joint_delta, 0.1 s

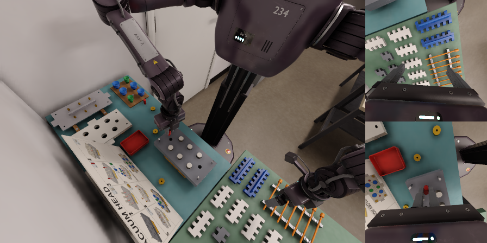R joints 84 38 -109 111 -70 -13 97, 385 -134 128, -1 0 -100, -91 42 0, 12. L joints 110 68 -130 114 -67 -2 -172, 401 331 182, 0 0 -100, -82 57 0, 110. Torso joints 865. Base. Camera 690 57 740, -51 -23 -83, -53 84 9

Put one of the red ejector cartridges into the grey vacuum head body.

R489472503477504497506488 L500500500501500500500500 B500500500
